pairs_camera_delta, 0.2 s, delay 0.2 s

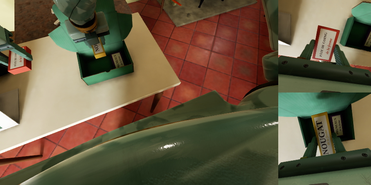R -163 -190 451, -12 5 99, 94 -33 13, 40. L -389 -107 379, -7 19 98, 94 -32 13, 53. Base. Camera 546, 0 -38 -92

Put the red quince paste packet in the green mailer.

R: position x=-12 y=+9 z=+88 rotation rx=+0.5 ry=-0.2 rz=+0.6 grip=-1 | L: position x=-6 y=-1 z=+73 rotation rx=+0.6 ry=+0.5 rz=+1.0 grip=-2 | base forward=+0 left=+0 turn_left=+0.0
